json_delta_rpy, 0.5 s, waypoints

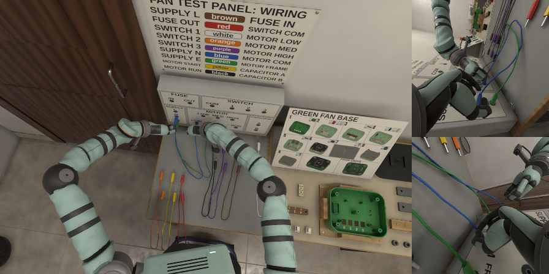R 659 98 54, 43 2 -90, -5 100 0, 0, tips 16 33 90, 16 43 91, 6 37 54. L 633 209 104, 54 -14 -83, 0 99 -17, 10, tips 14 -23 91, 14 -56 92, 5 -36 62. Base. Camera 223 -11 1146, 35 5 -93, 14 -99 0

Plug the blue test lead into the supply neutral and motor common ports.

{"right": {"position": {"x": -8.5, "y": -15.3, "z": 9.8}, "rotation": {"roll": 0.0, "pitch": 0.3, "yaw": 0.0}, "grip": 0.17, "thumb": {"thumb_x": -1.4, "thumb_y": -10.3, "thumb_z": 0.4}, "index": {"index_x": -2.7, "index_y": 15.8, "index_z": 0.8}, "middle": {"middle_x": -0.6, "middle_y": -0.7, "middle_z": 7.8}}, "left": {"position": {"x": -0.4, "y": 5.6, "z": -1.2}, "rotation": {"roll": 0.0, "pitch": -0.1, "yaw": -0.1}, "thumb": {"thumb_x": 0.2, "thumb_y": 0.5, "thumb_z": -0.1}, "index": {"index_x": -0.2, "index_y": 0.3, "index_z": -0.1}, "middle": {"middle_x": 0.5, "middle_y": 0.0, "middle_z": 0.5}}, "base": {"forward": 0.3, "left": 0.1, "turn_left": 0.0}}
